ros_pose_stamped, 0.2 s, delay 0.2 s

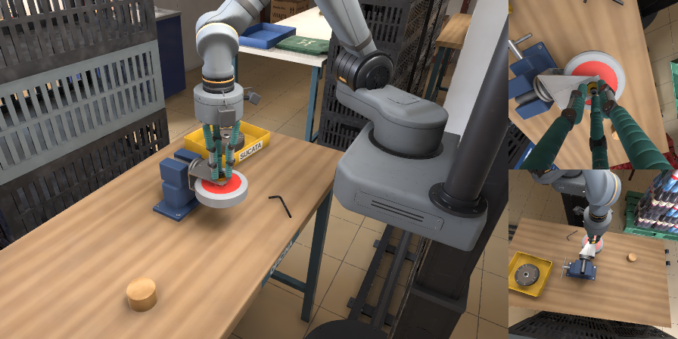R 410 190 169, 0 1 -100, -95 -32 0, 21. Base. Camera -8 778 649, 41 -73 -55, -86 -50 2
pose: {position: {x: 0.4102, y: 0.1901, z: 0.1687}, orientation: {x: -0.813, y: 0.582, z: 0.002, w: 0.002}}
gripper: {position: 0.0211}
base: {forward: 0.0000, left: 0.0000, turn_left: 0.000}

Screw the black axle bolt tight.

pose: {position: {x: 0.4102, y: 0.1900, z: 0.1689}, orientation: {x: -0.990, y: 0.142, z: 0.001, w: -0.001}}
